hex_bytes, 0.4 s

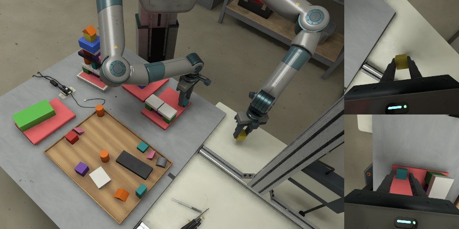R 169 968 755, 0 100 0, -62 -1 -79, 53. L 428 949 558, 0 100 0, 99 0 16, 38. Base. Camera 1015, 9 82 56, 99 -11 0

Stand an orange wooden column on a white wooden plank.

6619F054C7FD807819968800800800800800800FFF800800800
